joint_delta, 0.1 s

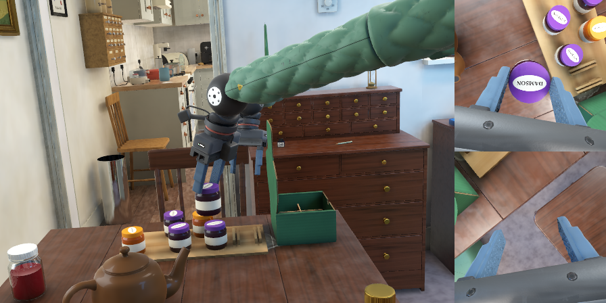R joints 76 35 -88 96 80 -67 -7, 831 -49 126, 12 28 -95, 92 -38 1, 68. L joints 101 51 -115 92 93 -53 8, 910 337 208, 30 -18 -94, -53 -85 0, 52. Torso joints 701. Base. Camera 802 1382 519, 5 -97 -23, -100 -4 -7

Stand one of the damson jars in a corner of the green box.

R506438506414493506535500 L519563493589477490512491
